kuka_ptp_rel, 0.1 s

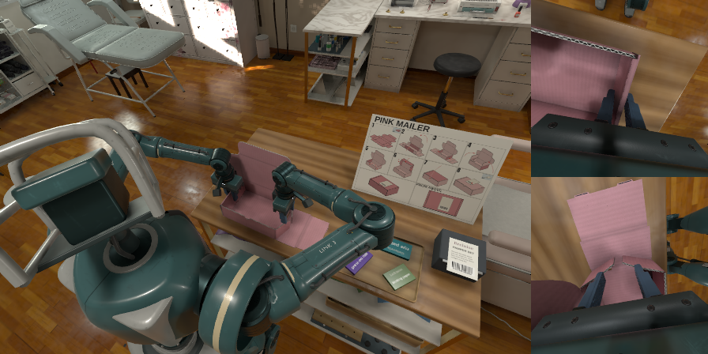R joints 90 37 -103 106 87 -78 -19, 430 -132 78, 0 0 -100, -100 2 0, 52. L joints 88 31 -104 103 84 -77 71, 435 105 59, 1 2 -100, 3 100 2, 19. Torso joints 428. Base. Camera -60 -378 897, 56 36 -74, 43 -89 -10

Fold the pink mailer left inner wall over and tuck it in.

R: PTP_REL {A1 -0.06, A2 0.00, A3 -0.04, A4 0.00, A5 -0.08, A6 0.07, A7 0.02}
R: GRIP(51.4)
L: PTP_REL {A1 0.99, A2 0.12, A3 0.57, A4 0.25, A5 1.04, A6 -0.88, A7 -0.08}
L: GRIP(18.7)
